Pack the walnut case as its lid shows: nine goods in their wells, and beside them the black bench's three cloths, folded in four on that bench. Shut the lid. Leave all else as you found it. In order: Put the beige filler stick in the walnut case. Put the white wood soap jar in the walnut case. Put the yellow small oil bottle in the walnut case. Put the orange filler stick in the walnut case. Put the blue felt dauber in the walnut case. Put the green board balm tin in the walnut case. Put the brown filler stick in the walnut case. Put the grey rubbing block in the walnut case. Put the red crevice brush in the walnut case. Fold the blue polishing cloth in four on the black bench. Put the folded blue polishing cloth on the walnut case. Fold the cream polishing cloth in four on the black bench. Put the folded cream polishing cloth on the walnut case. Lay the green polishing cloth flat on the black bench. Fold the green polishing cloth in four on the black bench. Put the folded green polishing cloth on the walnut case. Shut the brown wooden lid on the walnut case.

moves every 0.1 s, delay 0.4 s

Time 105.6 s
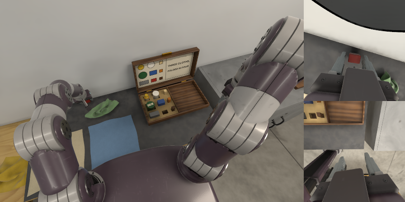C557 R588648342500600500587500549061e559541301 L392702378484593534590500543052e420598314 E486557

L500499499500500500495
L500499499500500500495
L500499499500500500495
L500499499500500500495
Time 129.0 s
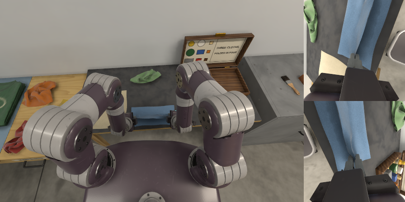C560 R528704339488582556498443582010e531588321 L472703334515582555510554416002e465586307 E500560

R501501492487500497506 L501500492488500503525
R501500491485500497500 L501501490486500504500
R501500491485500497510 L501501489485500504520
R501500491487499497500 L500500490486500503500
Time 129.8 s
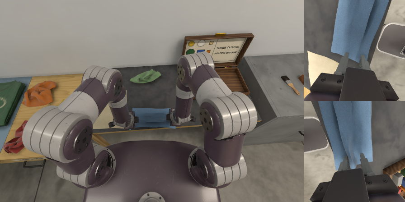C560 R529704334493595531496468595036e532580322 L473703329509595531508530405036e467580309 E500560

R501500483497500500500 L501499483496500501500
R501498484498500500500 L501497484
R501493486498500500500 L501493486498500500500
R501484488497500499500 L501484489497500500500
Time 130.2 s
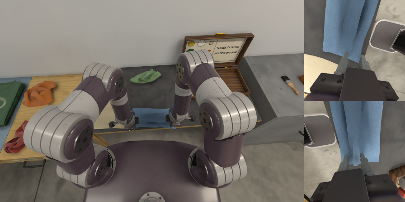C560 R529704329496598519494480598036e531578322 L473704324506598519507519402036e468578309 E500560

R500477491496500499500 L501477492496500501500
R500476494496500499500 L500476493496500501500
R501479495496500499500 L500479495497501501500
R500487498 L500488498498501501500
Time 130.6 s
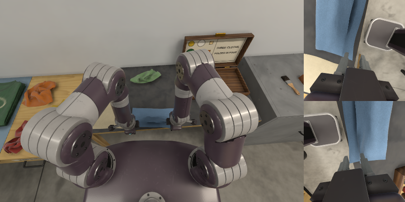C560 R530702323496599516494484599036e530577320 L473702317506599515507514401036e469576307 E500560

L500496499
hold
hold
hold
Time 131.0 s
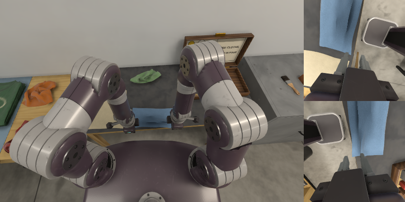C560 R530693321498599511494489599036e531566316 L473692316504599510506510401036e468566303 E500560

hold
R499501503499501500495 L502501508499500500495
R498502509498502499488 L504503518498501501488e503504515
R497503515497502499500e498501503 L505504526497502502500e506505525
R496504518496502499492 L506505531496503502492
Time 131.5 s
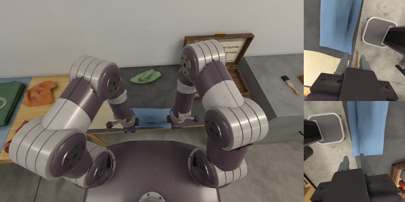C560 R530693321498599510494490599036e531565315 L473692315504599510506509401036e468566302 E500560

R497505516496502499500 L506505530496502501500
R497504513496502499500 L506504526497502501500
R497505511497502499500 L505505522498502501500
R498508510498502499500 L503509519499501501500
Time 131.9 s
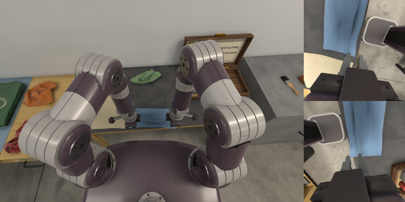C560 R529695325499600507496493600024e531567317 L475694323503600507504507400024e470568309 E500560

R498512510 L502513515499501500500
R499516508500500500503 L501516509499501500503
R499516506 L500516505
R500511503501500500495 L500512501501500500495
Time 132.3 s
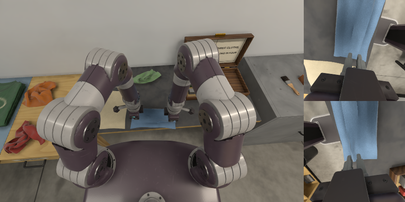C560 R527697331500600501499499600016e530570322 L477697334501600501501501400016e471572316 E500560

R500507500 L500507499
R500505499500500500500 L500505500
R500504500 L500505499
R500504499 L500505499
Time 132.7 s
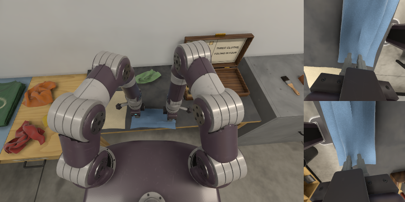C560 R527704334501600500500500600019e529576327 L478703339500600499500499400019e472579320 E500560

R500504499 L500503499
L500503499e513496539
Le513495539
Le513495538
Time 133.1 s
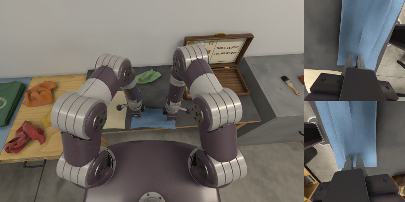C560 R527707335501600500500500600014e528580329 L478707340500600500500500400014e472582322 E500560

Le513495538
hold
hold
R500502499497500500500 L500503499497499500500
R500502498494500500504 L500503499494500500505
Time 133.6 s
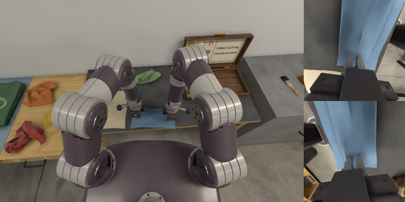C560 R527707336501600500500500600014e529580329 L478707340500600500500500400014e472582322 E500560

L500503498
R501502497499500500505 L500503497500500499507
R500502496501500500500 L500503496
R500502496501500500505 L500503495501500500507
R501502495 L500503493
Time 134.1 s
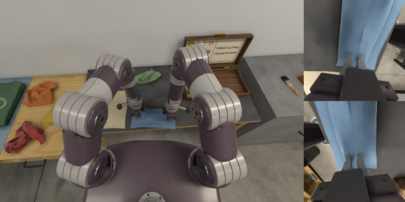C560 R527707336500600495500505600018e529580330 L478707340500600494500494400019e472583323 E500560

R501502495500500500505 L500503494500500500507
R500502494 L500503493500500500500
R500502495500500500506 L500503493500500500507
R500502495 L500503493500500500500
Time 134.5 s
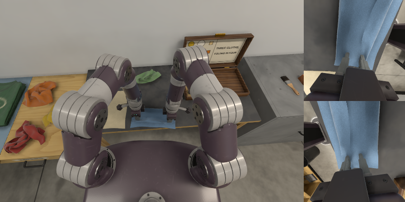C560 R527707335500600496500504600027e529580329 L478707339500600496500496400032e472582323 E500560

R500502496500500500500 L500503494
hold
hold
hold
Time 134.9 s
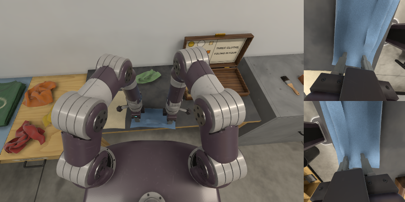C560 R527707333500600497500503600038e529580327 L478707337500600498500498400045e473582322 E500560

R500502496500500500505 L499503495500500500507
R500502495500500500510 L499503494500500500514
R500502495 L500503493
R500502495500500500506 L500503493500500500507
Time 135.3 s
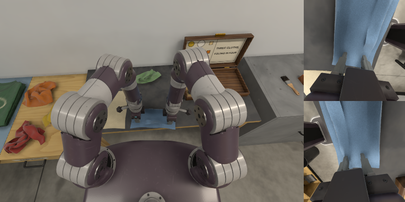C560 R527707333500600497500503600038e529580326 L478707336500600498500498400045e473582321 E500560

R500502495 L499503493
R501502496500500500505 L499503492500499500508
R501502496 L500503493
R500502496500500500505 L500503494500500500508
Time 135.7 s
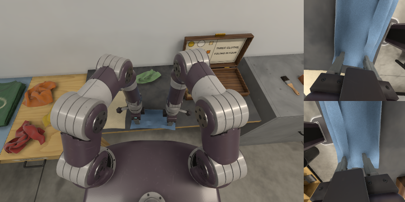C560 R527707331501600498500502600053e529580325 L478707335500600498500498400065e473581321 E500560

R500502495 L500503494
R500501496499500500505 L500503494500500500506
R500501495 L499503493
R500502495499500500504 L499502494499500500504
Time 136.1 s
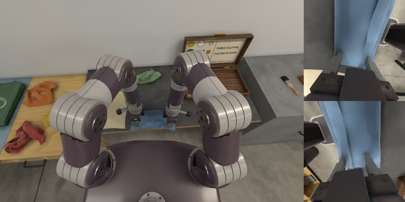C560 R527708330501600498500502600063e529580324 L478707333500600498500498400079e473581320 E500560

L500502494
R501501496 L500502495
R501499495 L499500495499500500500
R500496495 L499497495
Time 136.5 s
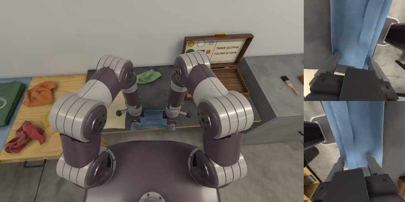C560 R527708329501600499500501600072e529580322 L478707332500600499500499400089e474581320 E500560

R500490496 L500490496
R500484498 L500484497
R500479498 L500479498
R500478498 L500478499
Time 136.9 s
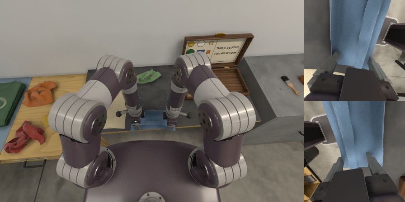C560 R527707328501600499500501600072e529580321 L478707330500600499500499400090e474581319 E500560

R500486498 L500485499
R500495499
hold
hold
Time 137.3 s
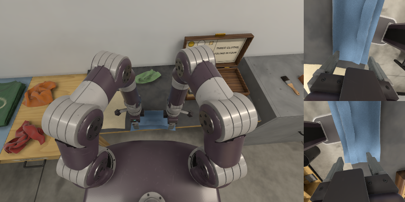C560 R527700327500600498500502600072e529573320 L478699330500600499500499400090e473575316 E500560

hold
hold
R502500509500500500488 L498500507500500500484
R504500519500500500469 L496500515499500500460
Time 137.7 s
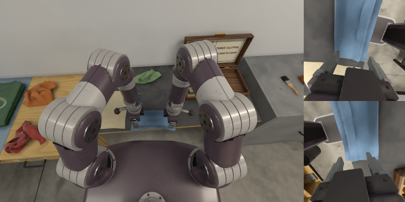C560 R527697327500600498500502600072e529570320 L478697330500600498500498400090e473572315 E500560

R506500523499500500500 L496500519498500500460
R506501521 L496500518
R506501520499500499485 L496500517499500500478
R506502521499500499500 L496501518499500500500
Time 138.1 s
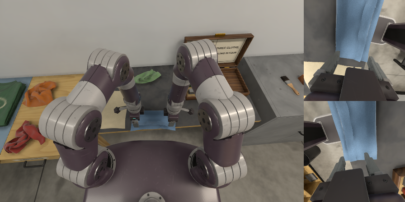C560 R528698332500600498500502600041e530570324 L477697333500600498500498400056e471573317 E500560

R507504523499500499500 L496504520499500500500
R505509521499500500500 L497510518499500500500
R503515514 L498516512
R501516506 L499516506
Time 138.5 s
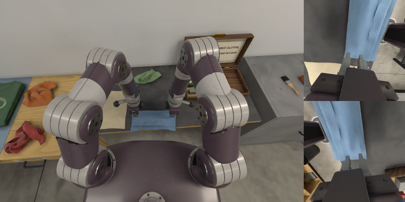C560 R530698340501600496500504600026e532571326 L476698340500600495500495400026e470574319 E500560

R500511502 L500511501
R500507500 L500507499
R500506498 L500505499
R500505499 L500505499
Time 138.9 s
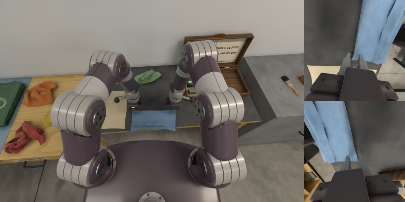C560 R532704347501600494500506600026e535579331 L474704347500600493500493400026e468582324 E500560

R500505500 L500505500
R500503499 L500503500
hold
R500502499
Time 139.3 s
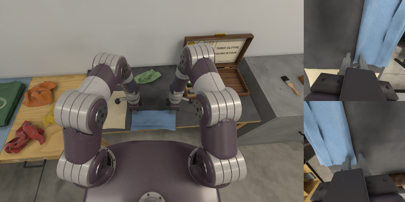C560 R532708348501600494500506600026e535582333 L474707347500600494500494400026e469584326 E500560

hold
R500502499500500500495 L500502499500500500496
hold
hold
R500502500500500500496 L500502499501500500495
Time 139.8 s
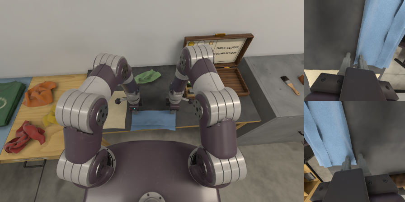C560 R532708348501600494500506600026e535583333 L474707348500600494500494400026e469585326 E500560

hold
R499502499501500500495 L500503499500500500496
hold
R500502500500501500496 L500503499501500499496
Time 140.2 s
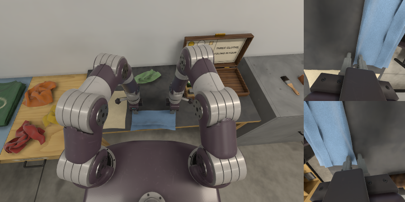C560 R532708348501600494500506600021e535583333 L474707348500600493500493400022e469585327 E500560

L500503499501500499500
L500503499500500500497
hold
L500503499
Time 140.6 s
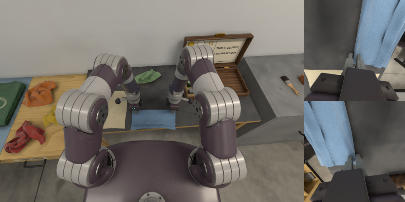C560 R531708348501600494500506600013e534582333 L474707348499600493500493400014e469585327 E500560

R500502500501500501497
hold
R500502499500500500504
R500502499500499500495
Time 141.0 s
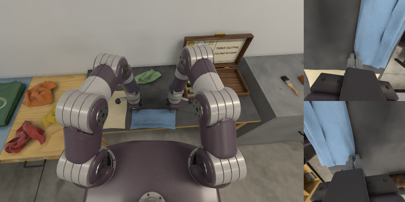C560 R532708348501600494500506600008e534583334 L475707348500600494500494400005e469585327 E500560

hold
hold
hold
hold
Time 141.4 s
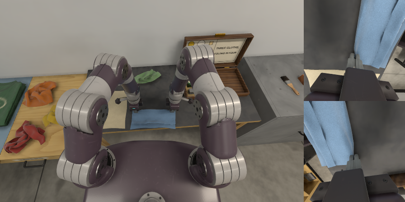C560 R532708349501600494500506600004e535582333 L474707348500600494500494400005e469585327 E500560

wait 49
R500497498502501500500 L500497499502500499500
R500491498504501500500 L500491499504500499500
R500487497504500500500 L500487499505500500495
R500485497503500500500 L500484498504500500500
R500482497 L500481497
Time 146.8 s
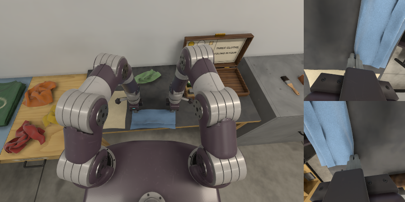C560 R532708349501600494499506600002e535582333 L474707348500600494500494400005e469585326 E500560

R500478497 L500478497
R500475496 L500475497
R499473495 L499474498
R499472494500502500500 L499472500500503500500
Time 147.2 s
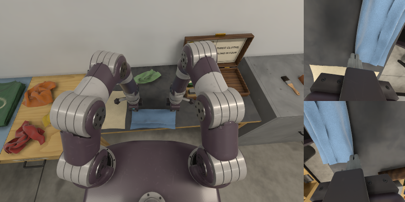C560 R532703347501600500500500600002e535577330 L475702347500600500500500400002e469579323 E500560

R498472492500505500500 L498472501500505500500
R496473490500507500500 L498472504499507501500
R495474488499509500500 L498474507499509501500
R495479488499510500500 L498479510500510500500
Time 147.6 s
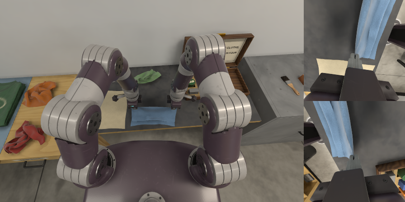C560 R532693346501600500500500600002e535568325 L474692346501600500500500400002e467571318 E500560

R493485488500511500500 L498484510500511500500
R492490488500512500500 L498489511500512500500
R492492488499513500500 L499492510500513500500
R492494487499513500500 L499494511501513500500
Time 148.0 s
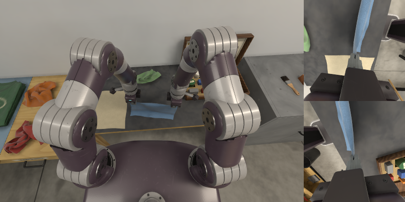C560 R530681343501600501510499599002e535557318 L474680349500600500490500401002e466562314 E500560

R491495488500513500500 L499495511501513500500
R490496487500513501500 L500496511500513500500
R489497488500513501500 L500497510500513501500
R488498488500513500500 L500498510501513501500
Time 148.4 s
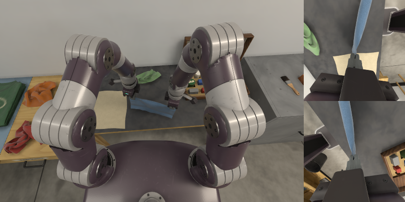C560 R527676338501600500528500596002e533553312 L473675354500600500472500404002e464561314 E500560

R487499488500513500500 L500498510501513500500
R486499488500513501500 L501499510501513500500
R486500488499513501500 L501500509500513500500
R486501488499513501500 L501500508500513500500
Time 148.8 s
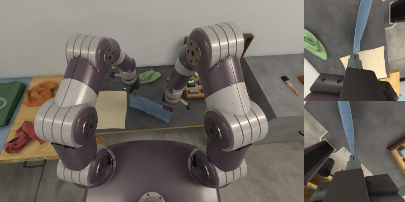C560 R522674332501600500548499588002e530550308 L473673359500600500452500412002e464562317 E500560

R486501489500512500500 L501500508501512500500
R489500491500510500500 L501500507501510500500
R492500493500507501500 L501500504500507500500
hold
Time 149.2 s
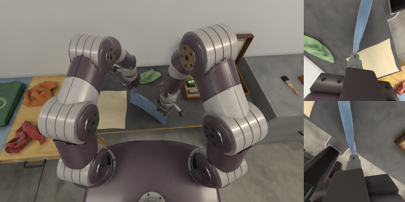C560 R516674328501600500565500576002e526550306 L473673364500600499435499424002e464564319 E500560

R500500498500501500500 L500499500500501500500
hold
hold
hold
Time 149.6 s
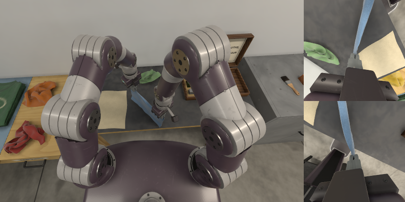C560 R512674325501600500574500568002e523550304 L473674367500600500426500432002e465565320 E500560

hold
hold
hold
hold
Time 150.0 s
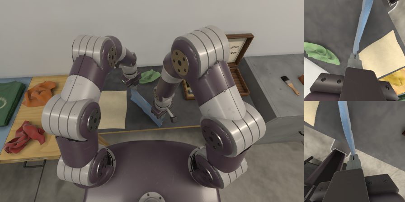C560 R512675324501600500574500567002e523550304 L473674367500600500426500433002e464565320 E500560

hold
hold
hold
hold
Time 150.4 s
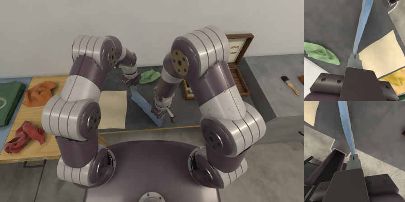C560 R512675324501600500574500567002e523550304 L473674367500600500426500433002e464565320 E500560

R501500499 L501500499
R503504501 L503504501
R505508503 L505508503
R507510505 L507510505
R508510507 L508510507
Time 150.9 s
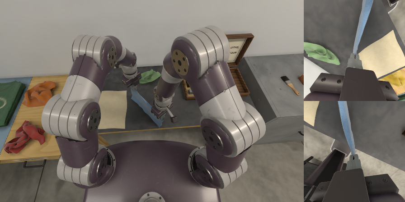C560 R512675324501600500574500567002e523550304 L473674367500600500426500433002e464565320 E500560

R510511507 L510510507
R511511508 L511511508
R511512509 L511512509
R512513510 L512513510
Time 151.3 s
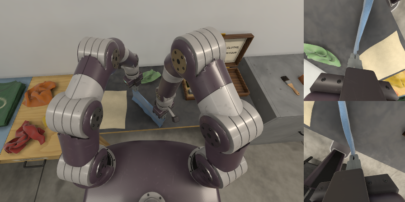C560 R514678326501600499574500567002e523553307 L476677369500600499426500433002e466568322 E500560

R513515511 L513515510
R513515511 L513516510
R513515511 L513516510
R513515511 L513515511
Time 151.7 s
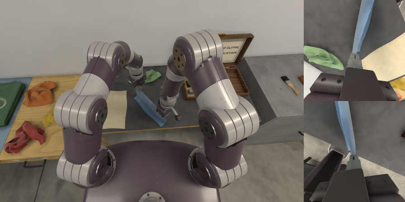C560 R519684330501600499574500567002e525558313 L480683373500600499426499433002e469574326 E500560

R513516511 L513516511
R513516511 L512516510
R513516511 L513516510
R513515511 L513516510
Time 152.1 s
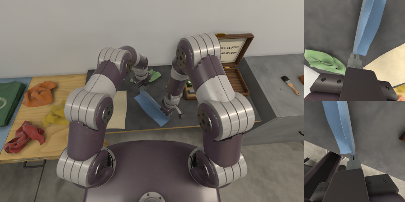C560 R524691335500600499574500567002e528564320 L486690378500600499426499433002e472583329 E500560

R512514510 L512515510
R512513510 L511513510
R511511509 L511511509
R509509508 L510509508
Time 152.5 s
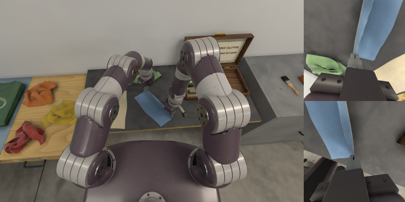C560 R530699340500600499574500567002e532571326 L491698383500600499426499433002e475593333 E500560

R508507507 L509508507
R508506506 L507506506
R505503504 L504503503
hold
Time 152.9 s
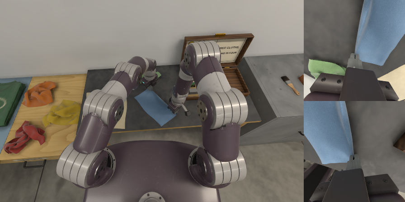C560 R535705345500600499574500567002e536577330 L496703387500600499426499433002e478603334 E500560

hold
hold
hold
hold
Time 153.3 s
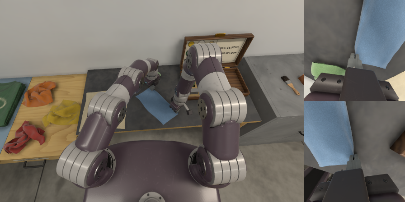C560 R538707347500600500574500567002e539580331 L499706390500600500426500433002e479610335 E500560

R499499499 L499499498
hold
R499499499
L499499499
hold
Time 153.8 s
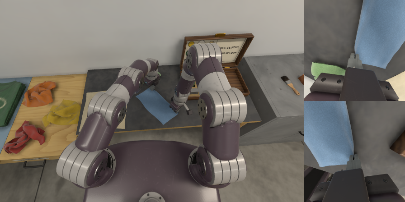C560 R537707347500600500574500567002e539580331 L499706389500600500426500433002e479610335 E500560

R500499500500500500514 L499499499500500500515
R501499501 L501499500500500500514
R502498501500500500522 L503498501500500500525
R503496502 L503496502
R504494503500500500506 L503493503500500500514
R503488502 L502488501
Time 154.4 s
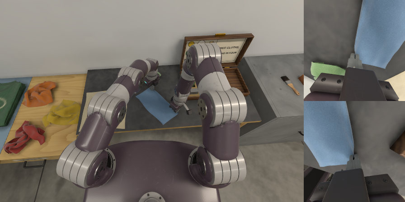C560 R537707347500600500574500567016e539580332 L499706390500600500426500433017e479610335 E500560

R501481500500501500504 L501481500501500500504
R498472497 L499471498
R497468495500500499500 L497467496
R498478496 L497477496
